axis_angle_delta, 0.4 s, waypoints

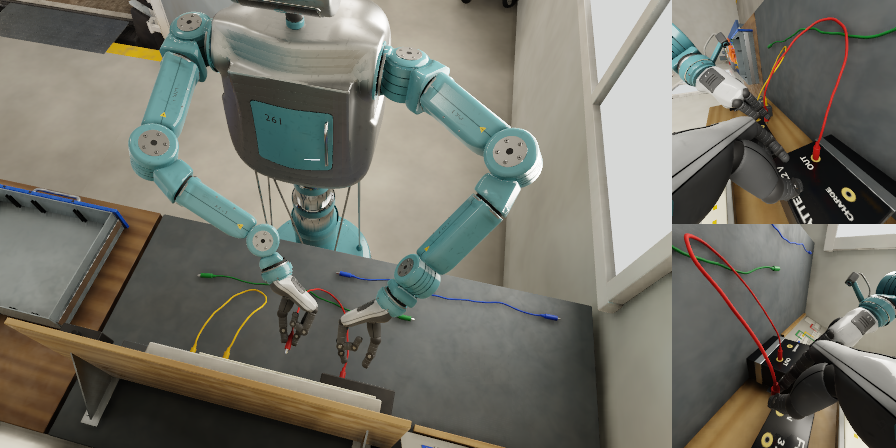R 570 119 995, 79 -6 -61, 0 99 -10, 1, tips 16 34 125, 16 56 127, 6 45 64. L 583 262 1007, 78 9 -61, -1 99 13, 16, tips 15 -25 125, 15 -69 125, 6 -43 73. Base. Camera 839 281 1947, -51 -12 -85, -24 97 0

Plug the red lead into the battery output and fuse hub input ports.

right position: 1.3 1.8 -0.2; rotation: 0.93 -0.37 0.00 2.7; gripper: 0.0; thumb: 0.0 1.0 -0.3; index: 0.1 -1.0 -0.3; middle: 0.0 0.0 0.0
left position: 2.0 2.5 4.2; rotation: 0.93 0.35 0.09 5.4; gripper: 1.6; thumb: 0.0 0.0 0.0; index: 0.0 0.0 0.0; middle: 0.0 0.0 0.0
base: 0.0 0.0 0.0
